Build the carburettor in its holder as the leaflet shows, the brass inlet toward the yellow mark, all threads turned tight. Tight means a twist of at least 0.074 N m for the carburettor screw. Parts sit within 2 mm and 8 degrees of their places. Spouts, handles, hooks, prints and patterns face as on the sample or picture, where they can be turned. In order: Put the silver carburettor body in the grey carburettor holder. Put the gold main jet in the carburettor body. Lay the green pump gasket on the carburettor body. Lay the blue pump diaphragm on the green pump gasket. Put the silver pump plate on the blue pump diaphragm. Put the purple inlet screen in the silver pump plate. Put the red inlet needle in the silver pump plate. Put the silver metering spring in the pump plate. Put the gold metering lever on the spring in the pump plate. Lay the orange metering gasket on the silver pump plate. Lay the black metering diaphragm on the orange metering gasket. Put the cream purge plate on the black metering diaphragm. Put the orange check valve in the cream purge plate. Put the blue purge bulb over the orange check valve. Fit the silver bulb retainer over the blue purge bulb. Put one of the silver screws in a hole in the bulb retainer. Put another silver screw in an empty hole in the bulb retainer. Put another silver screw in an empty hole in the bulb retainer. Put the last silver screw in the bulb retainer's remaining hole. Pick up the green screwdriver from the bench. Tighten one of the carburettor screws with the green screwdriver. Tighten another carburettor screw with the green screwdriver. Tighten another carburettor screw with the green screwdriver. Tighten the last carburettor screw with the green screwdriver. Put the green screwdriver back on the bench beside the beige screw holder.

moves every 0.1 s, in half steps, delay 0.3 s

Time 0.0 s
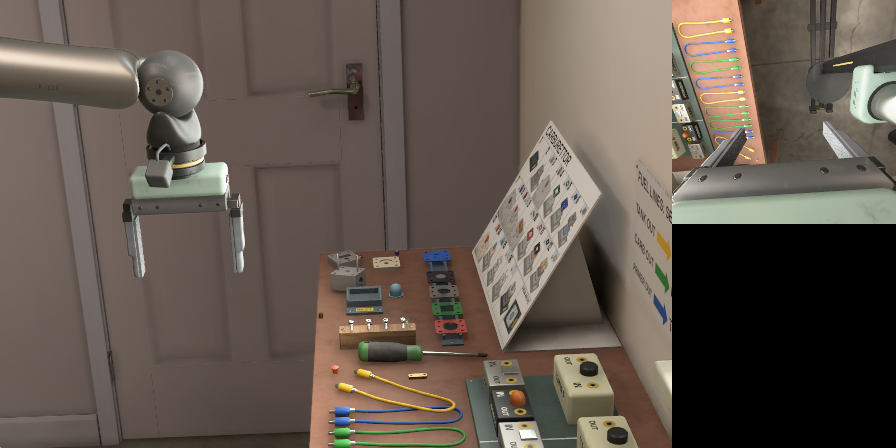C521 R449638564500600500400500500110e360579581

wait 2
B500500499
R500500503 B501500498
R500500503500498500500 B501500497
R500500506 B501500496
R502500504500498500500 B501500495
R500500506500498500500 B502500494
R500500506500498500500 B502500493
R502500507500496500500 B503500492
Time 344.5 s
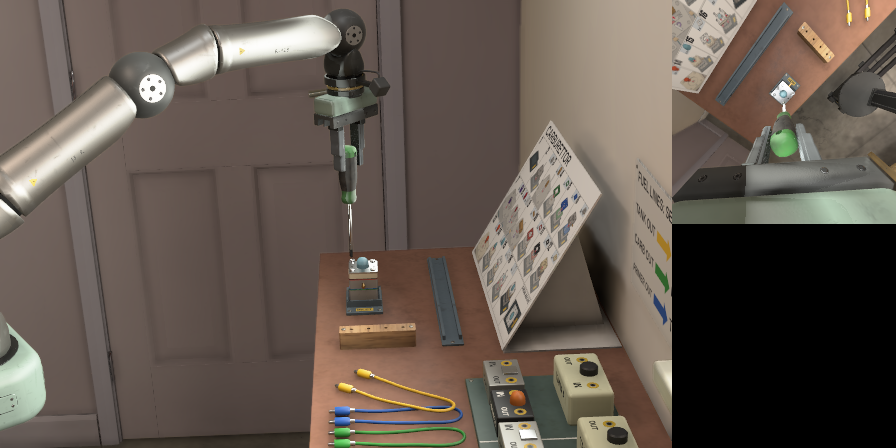C521 R498654712500600500431499428034e422602665

R499506497500586500500
R496506499500610500500
R496506499500614500500
R498506499500614500500
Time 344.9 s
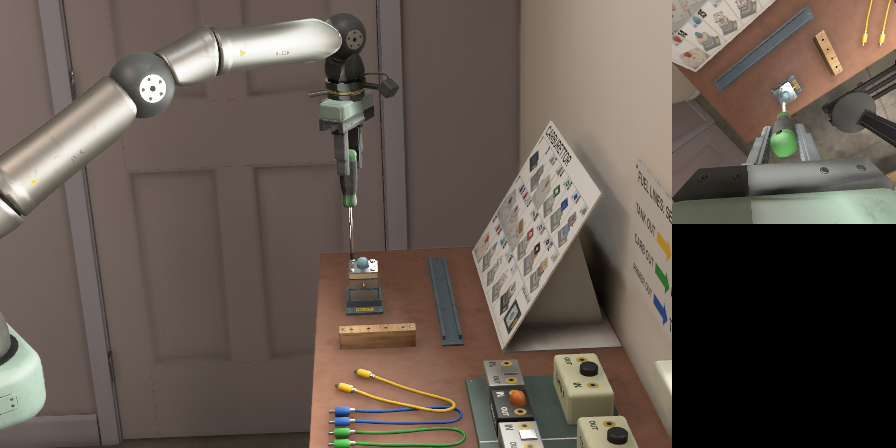C521 R499656712500600500442500418034e422602665

R497506501499614502500
R497506501500614500500
R497506501500614500500
R497506501500614500500
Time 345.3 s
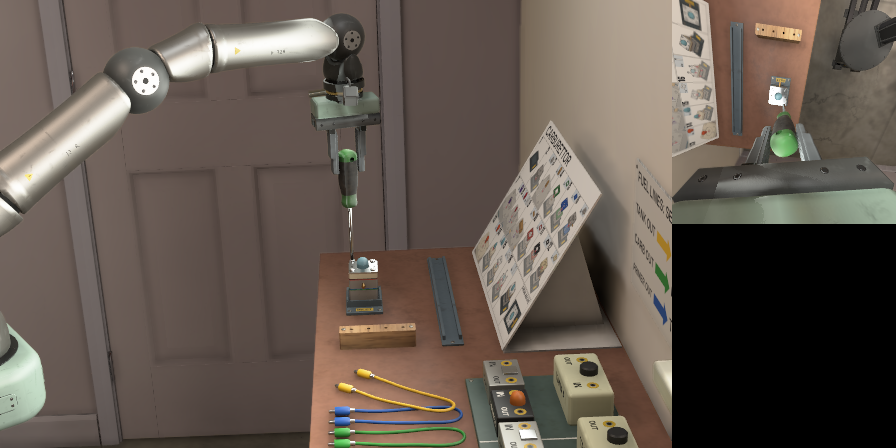C521 R498656711500600500401500490034e420601667

R499506504500614500500
R499506504500614500500
R499506504500614500500
R499506504500614500500e491506518
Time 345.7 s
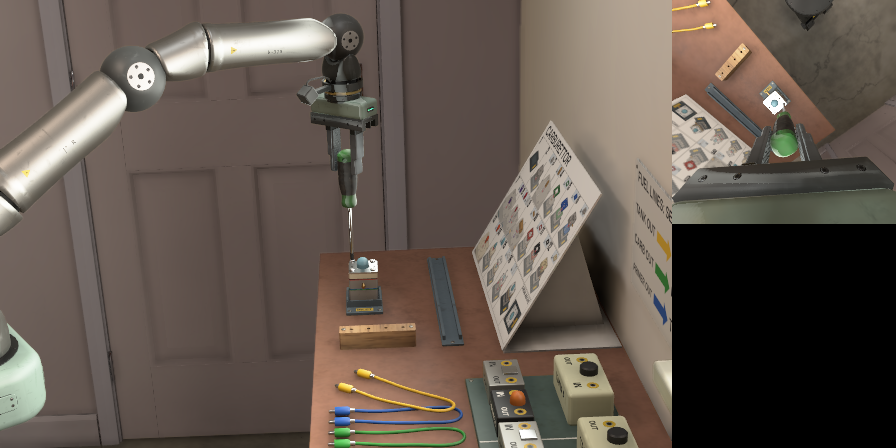C521 R497656712500600500427499569034e418601669

R501506504500614500500
R501506504500616500500
R501506503500614500500
R503506503500614500500
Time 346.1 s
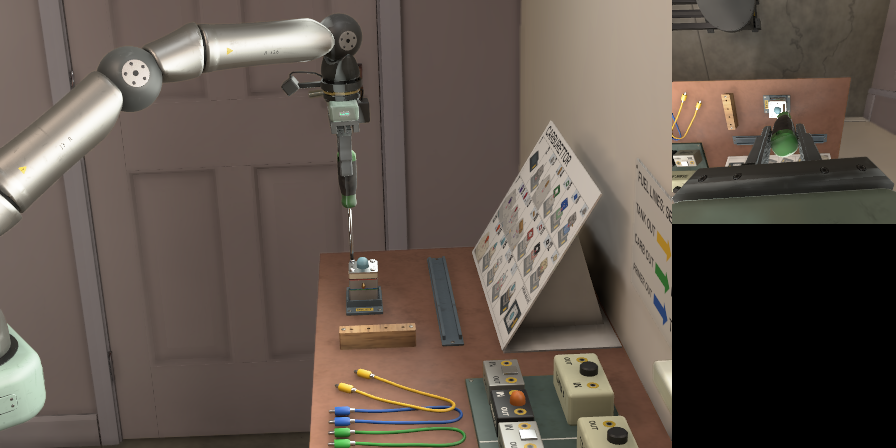C521 R497656712500600501505499600034e416601671

R503506503499614502500
R504506501500614500500
R504506501500616500500
R504506501500616500500
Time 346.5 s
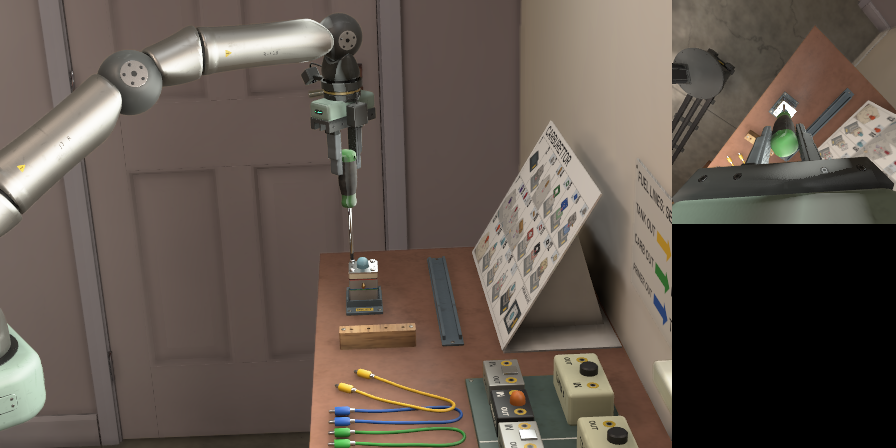C521 R497656713500600501579500561034e416603674

R504506501499606502500
R502506501500566500500
R499506502500524500500
hold
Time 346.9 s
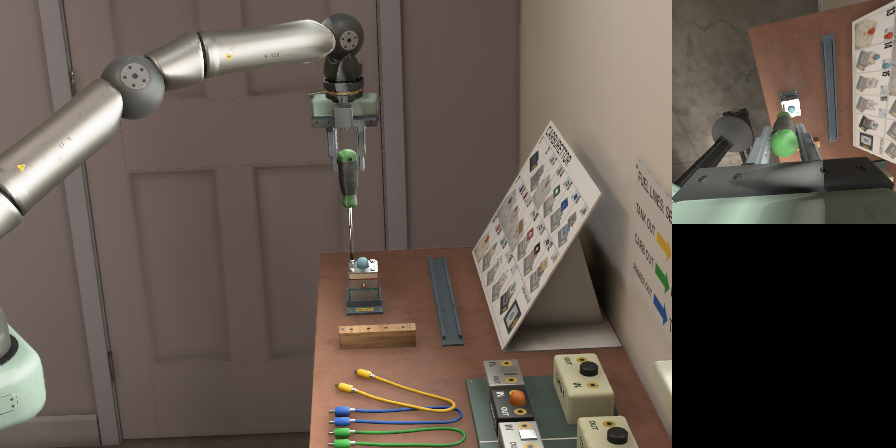C521 R498656713500600501599500490034e416605675

hold
R500492500500484500500
R500482500500462500500
R498486499500428500500e503500499
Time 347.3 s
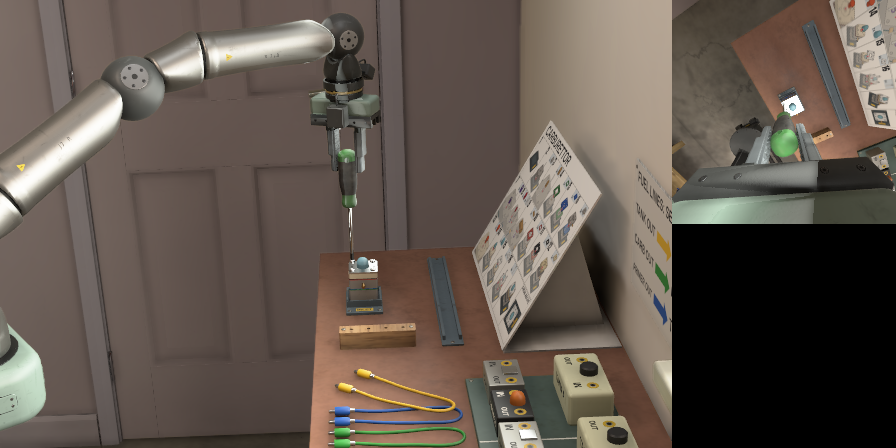C521 R498656713500600500592500462034e416606676

R496498501500398500500e497496501
R495502502500386500500
R497498497500386500500
R498498495500384500500
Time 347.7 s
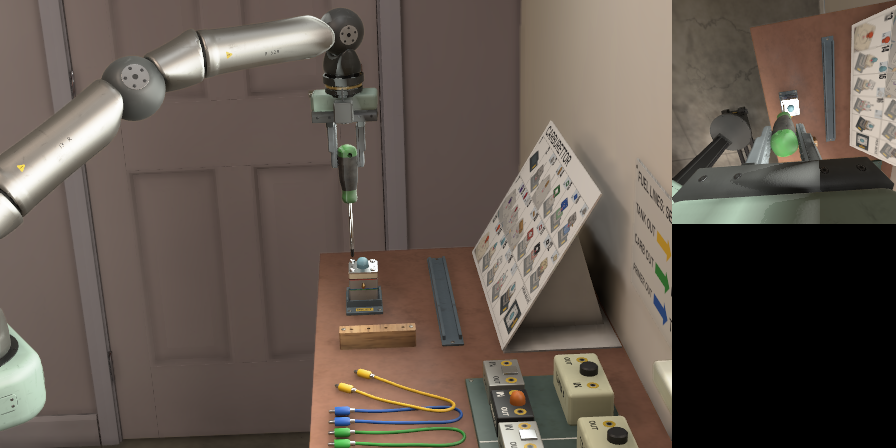C521 R498654713500600500600500503034e416606675

R496500499500384500500
R499500497500384500500
R499498496500384500500
R499498496500384500500
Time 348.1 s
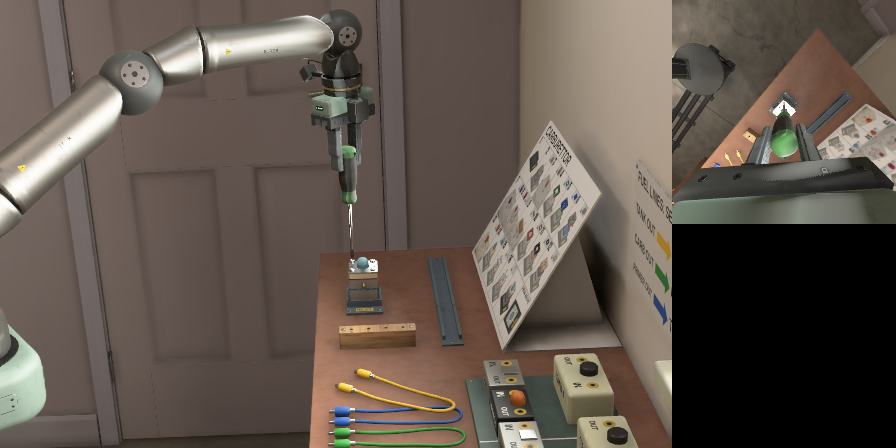C521 R497654713500600501560499580034e416603674

R499498496500384500500
R501498496500384500500
R503498499500384500500
R503498499500384500500e504502495
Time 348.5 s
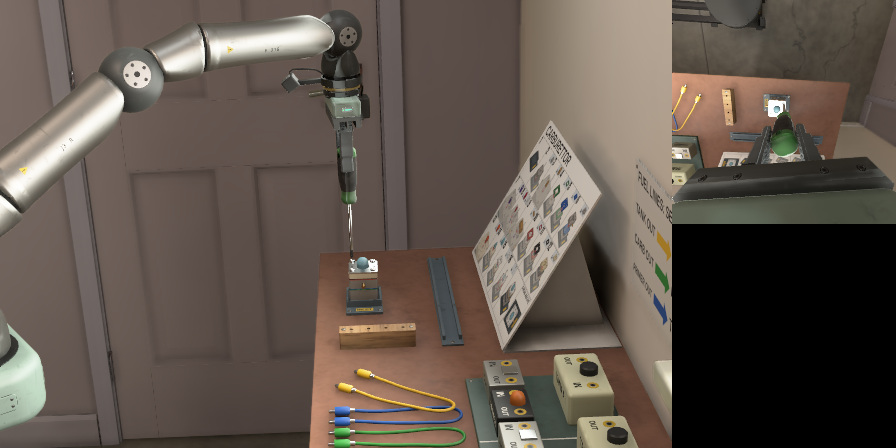C521 R497654712500600501475499597034e417602671

R503500497500384500500
R503500499500384500500
R504500499501384498500
R504498501501384498500
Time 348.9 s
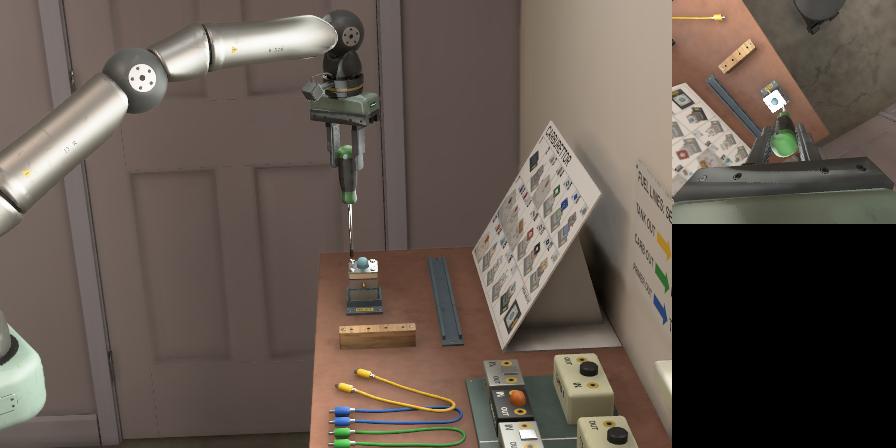C521 R498654712499600500414499551034e418601669

R501498503500384500500
R502498501500384500500
R501502503500390500500
R501508503500422500500
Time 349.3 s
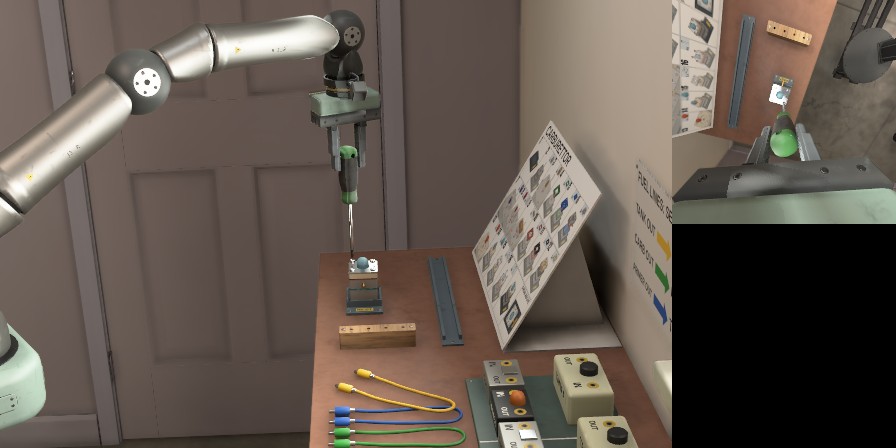C521 R498654712500600500406500465034e420601667

R502516501500466500500
R498512499502530501500
R497506497500586500500
R498506499499610502500
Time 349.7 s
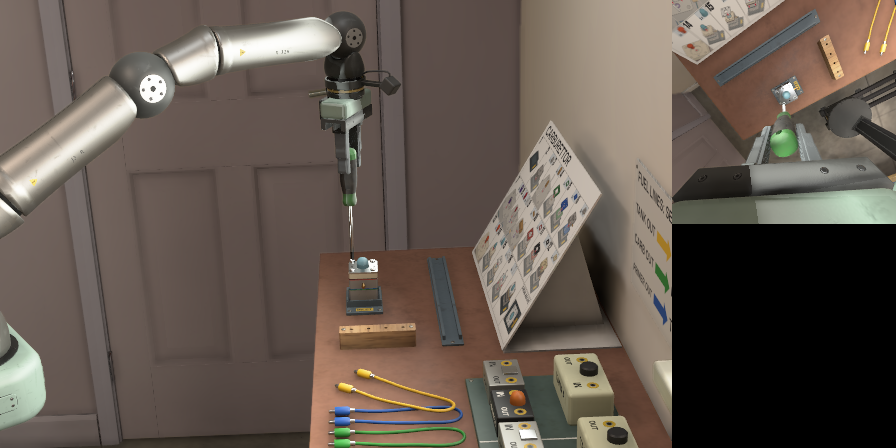C521 R499655712500600500458500409034e422602665

R498506499499614502500
R496506501500614500500e490498516
R496506501500614500500
R497506501500614500500
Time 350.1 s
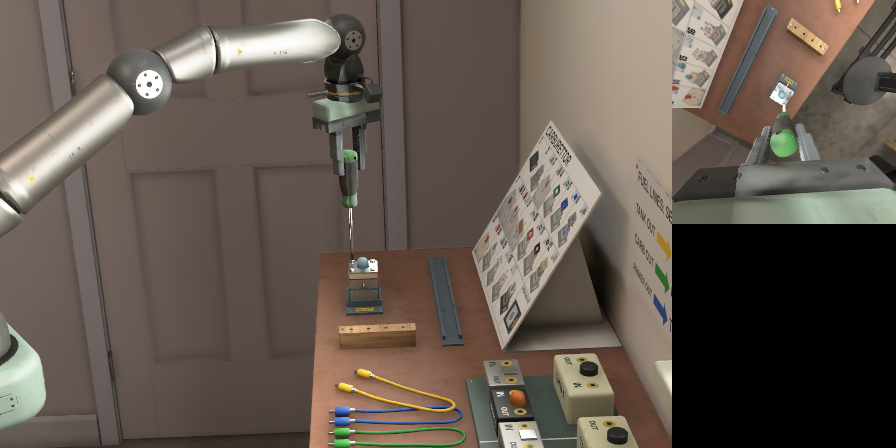C521 R498656712500600500414500449034e421601666

R497506501502614501500
R497506503500614500500
R499506504500614500500
R499506504500614500500
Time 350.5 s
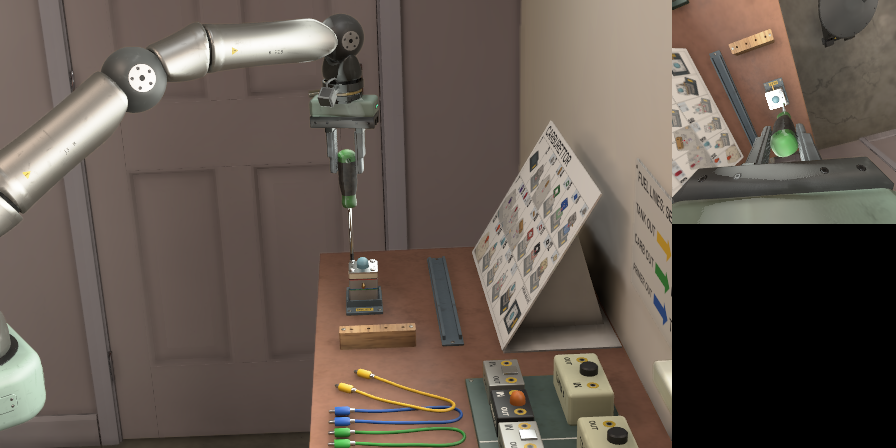C521 R498656711500600500405500532034e418601668

R499506504500616500500
R501506504500616500500e493510519
R501506504500614500500
R501506503500614500500
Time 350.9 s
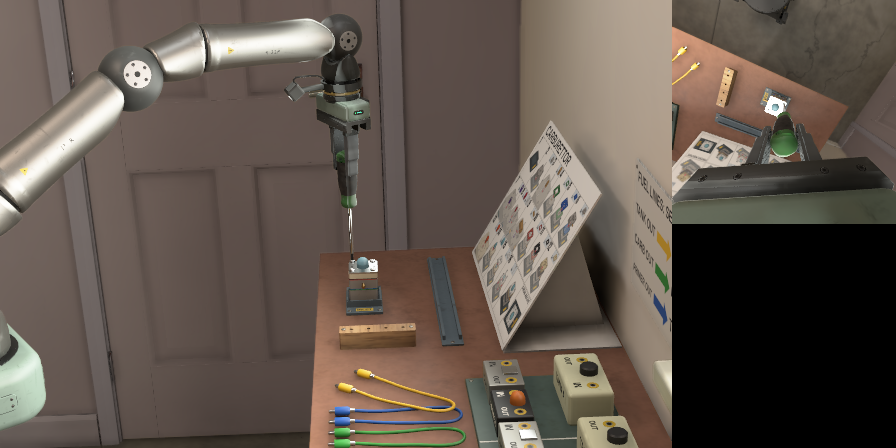C521 R497656712500600500453500588034e417601670

R503506503500614500500
R503506503500614500500
R503506503500614500500
R504506501500614500500
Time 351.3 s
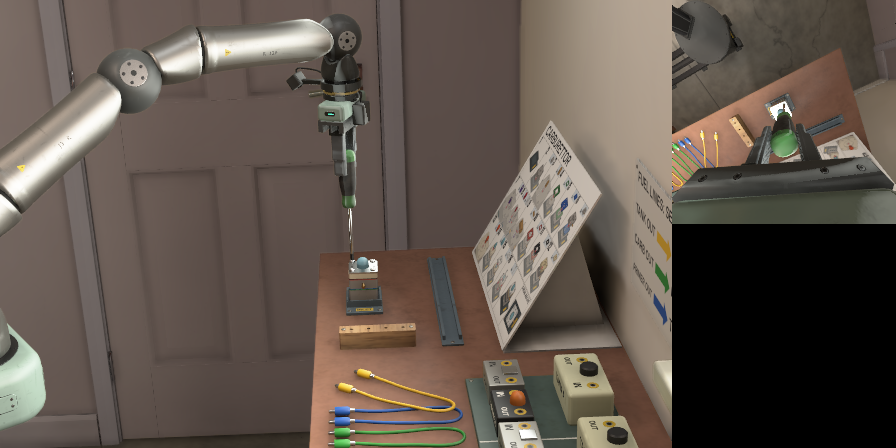C521 R497656713500600501547499588034e416603673

R504506501500614500500
R504506501498614499500
R504506501497608501500
R503506499500568500500
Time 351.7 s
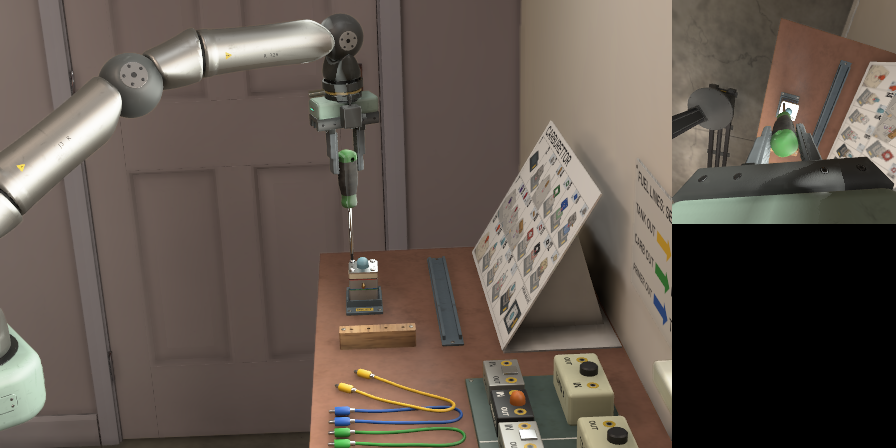C521 R498656713500600501597500522034e416605675

R501506498500524500500
hold
hold
R500492500500484500500
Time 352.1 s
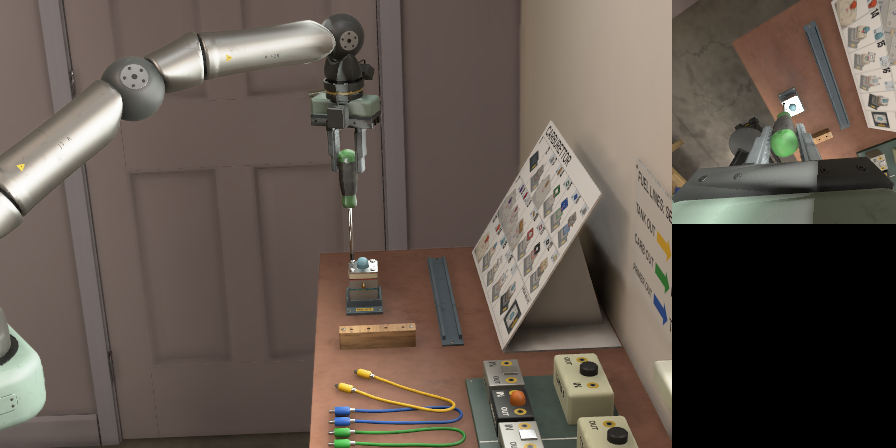C521 R498656713500600501593500463034e416606676

R500482500500462500500
R498486499500428500500e503500499
R496498499500398500500e497496501
R495502502500386500500
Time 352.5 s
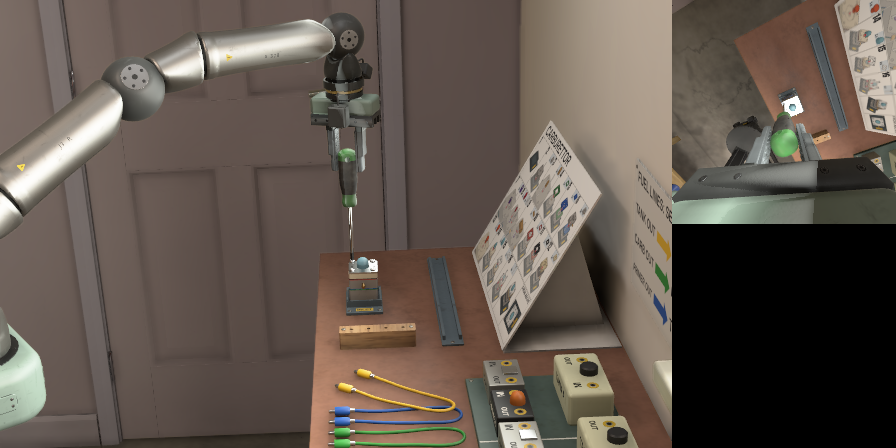C521 R498655713500600500596500471034e416606676

R496500499500386500500
R497498497500384500500
R497498497500384500500
R497498497500384500500
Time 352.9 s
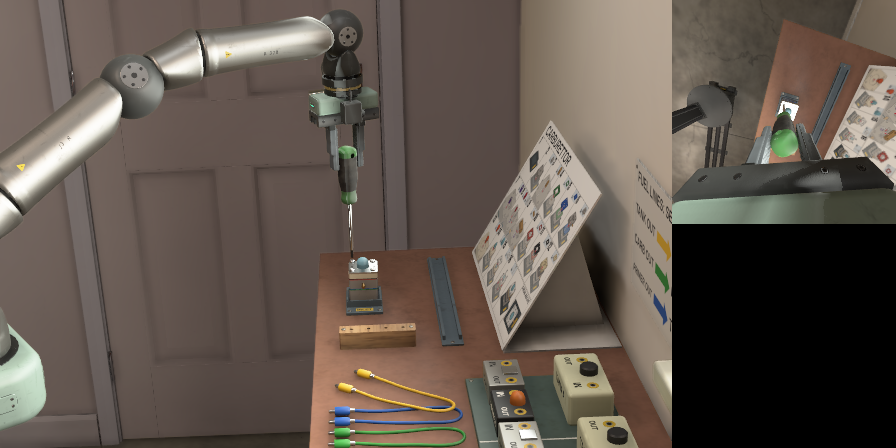C521 R497655713500600501589500546034e416605675

R499500496500384500500
R501498496500384500500
R501498498500384500500
R501498496500384500500
